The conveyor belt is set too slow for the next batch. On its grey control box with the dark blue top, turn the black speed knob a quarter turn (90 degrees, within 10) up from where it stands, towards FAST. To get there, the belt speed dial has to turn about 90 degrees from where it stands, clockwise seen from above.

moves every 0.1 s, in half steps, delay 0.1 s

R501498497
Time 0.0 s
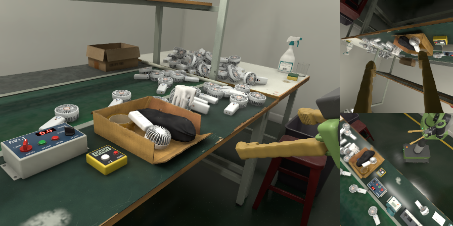C524 R542542337492547588415543470096e610402261

R494498502499500503500
R485498507496500509500
R469500522492502521500
R452502536487502535500
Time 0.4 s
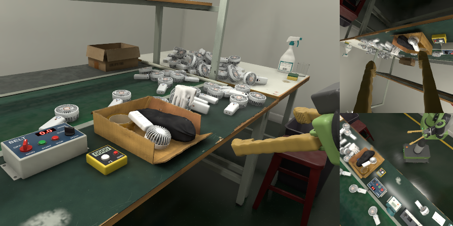C524 R538543341488549586411533469096e611402261

R431504551480504546500
R421506558473508555488
R414508562469514560500
R410510564466518562483
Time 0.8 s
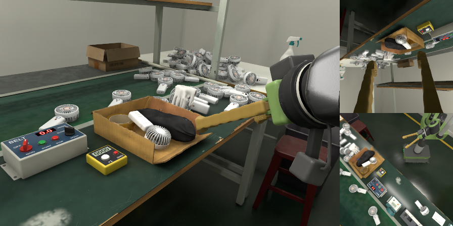C524 R523544352475557578404496473084e612402266

R413512565463520564500
R413512565460524564487
R413514565458528560500
R413516565454530558485
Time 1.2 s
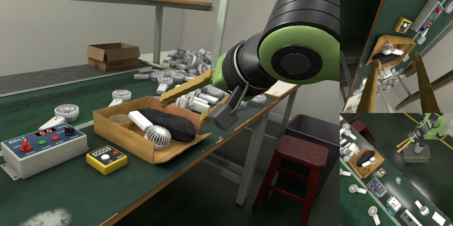C524 R505547366461565566413450498064e606404274

R415518564452532555500
R417520563450534551486
R415522564447534548500
R415522564448534545485
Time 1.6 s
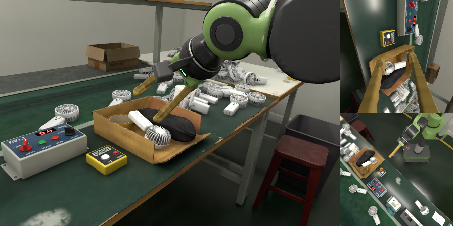C524 R485553381449571549445429545045e597410286

R417524563448534541500
R418526562449534535486
R417528563448532531500
R418528562449530528500
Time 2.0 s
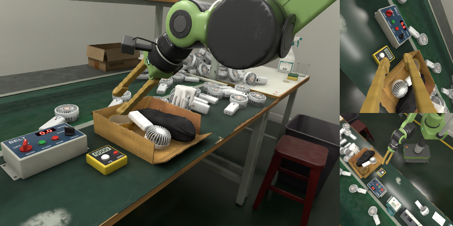C524 R467559395442574535477444580028e586420299

R420530561451528524500
R423534561452528521500
R420538561452528518500
R422540559453526516500
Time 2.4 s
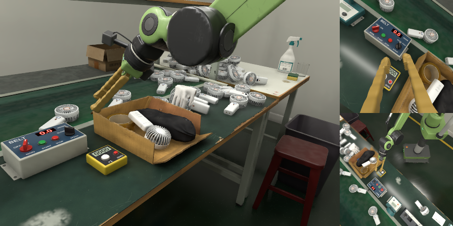C524 R450567408438576520501475597028e576434313

R433538552458522512500
R448536541466516510500
R463526528477512505500
R477518517485508502500
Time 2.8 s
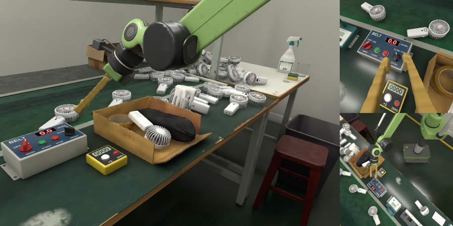C524 R440574416436576510513498599028e568449324

R489508505
R496502500498502501500
hold
hold
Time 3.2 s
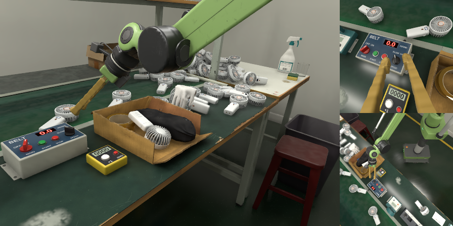C524 R439575417436576509514500599028e567451325

hold
hold
hold
R501496497
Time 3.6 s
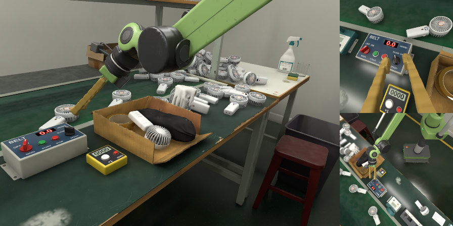C524 R439575417436576509514500599028e567451325

hold
R501496497
hold
hold
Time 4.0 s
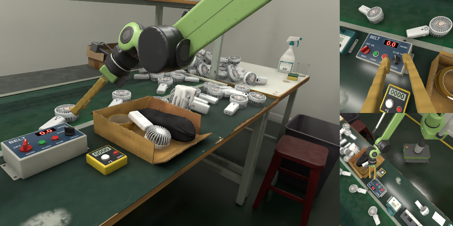C524 R439575416436576509514500599028e567451325

R491510496
R483524496
R476538496
R476544496
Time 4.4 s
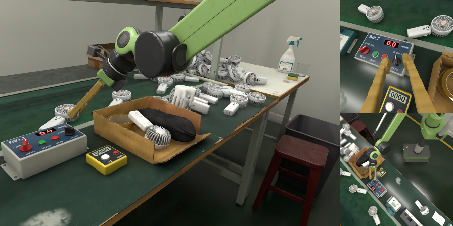C524 R436580416436576509514500599028e564455326

R479544497501502502500
R482540497
R487530499
R489524498
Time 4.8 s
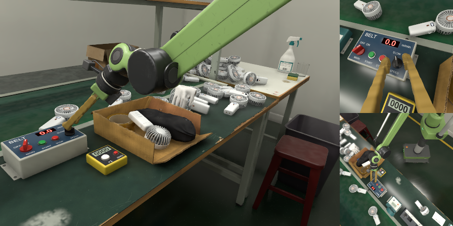C524 R432589416435575510515500599028e560461328

R494516499
R496510498
hold
hold
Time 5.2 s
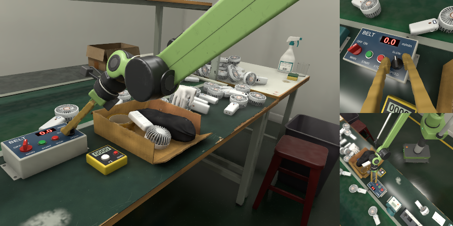C524 R431592416435575510515500599028e559464329

R501498497500500500472
hold
R500498500
hold
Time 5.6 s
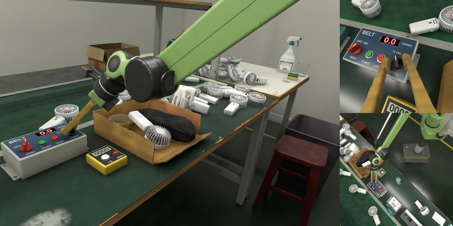C524 R431592416435575510515500599021e559464329

hold
hold
hold
hold
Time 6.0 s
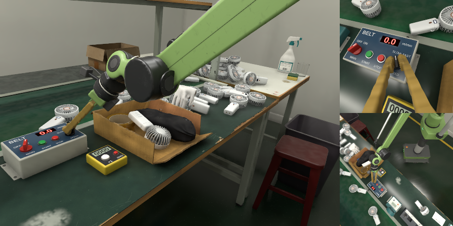C524 R431592416435575510515500599007e559464329

hold
hold
R500498500500508500500
R500498500500518500500
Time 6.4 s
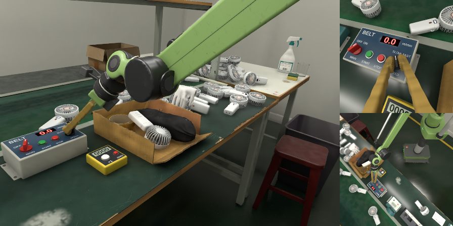C524 R431592416435575511517500599007e559463328

R501498502500536500500
R501498502500550500500
R501498502500556500500
R503498501498558501500
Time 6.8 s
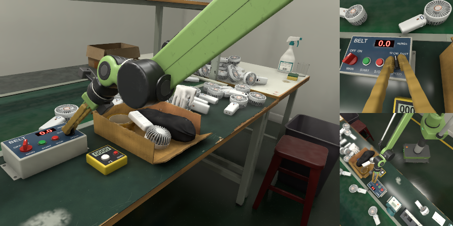C524 R431591416443575532548499588007e556460322

R503498501498558501500
R503500501498558501500
R503500501498558501500
R503500501498558501500
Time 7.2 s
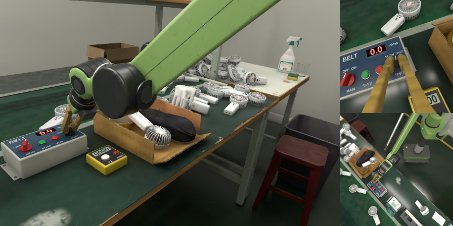C524 R431591416461575553580499560007e550461315

R503500501498558501500
R503500501498558501500
R503500501498558501500
R503500501498556501500
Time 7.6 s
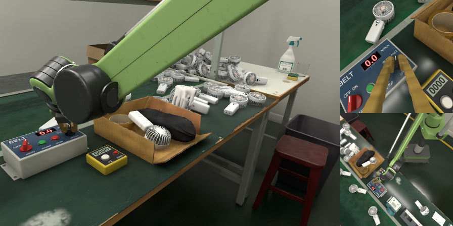C524 R432591417487575565598499521007e543469311

R503500501498552501500
R503500501498544501500
R503500501499532503500
R503500501499520503500
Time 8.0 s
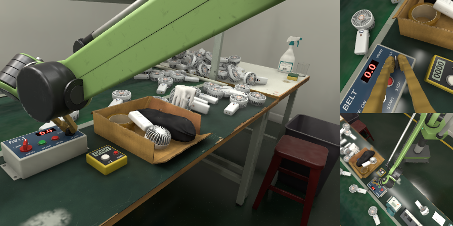C524 R432591417508575565599500489007e538479310

hold
hold
R503498501500500500523
R501496502500500500538
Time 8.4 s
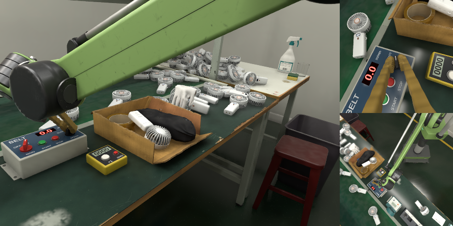C524 R432591417510575565599500485010e537481310

R502492499
R500490496498500501540
R500480493500500500540
R499468491500498500540
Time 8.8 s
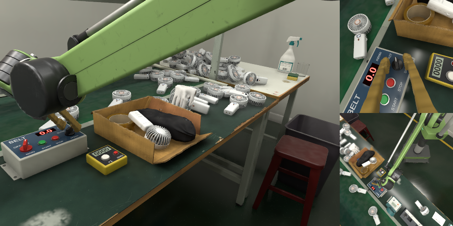C524 R433588417510575565599500485044e538479310

R502448480500496500540
R502432470498492501540
R504430457499484503539
R505436449499480503500
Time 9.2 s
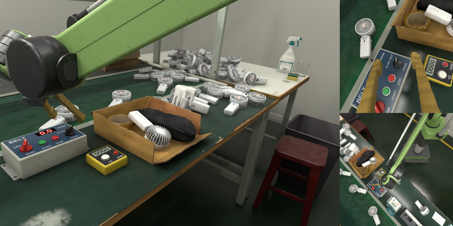C524 R433577411505576565600501491075e542466306

R508444442500476504500
R510454441499474506500
R509468451498478504500
R506482468498486501500
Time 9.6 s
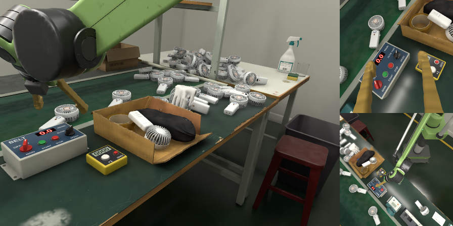C524 R435567400491576564600505508096e550449300

R501492483
R500496493500498500500
hold
hold
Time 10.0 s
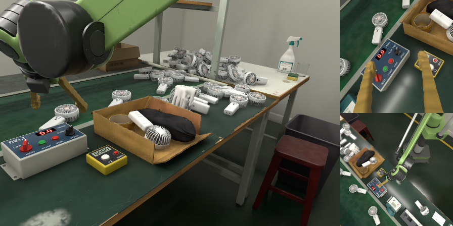C524 R435567398489576564599505511096e551448299

hold
hold
hold
hold
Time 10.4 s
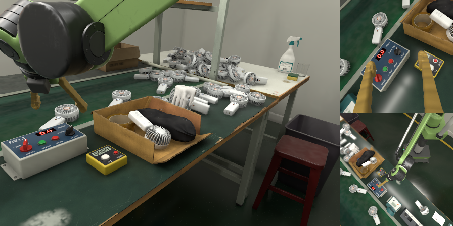C524 R435567398489576564599505511096e551448299

R501498497
hold
hold
hold
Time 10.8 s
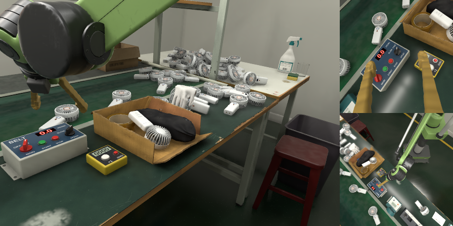C524 R435567398489576564599505511096e551448299

hold
hold
hold
hold
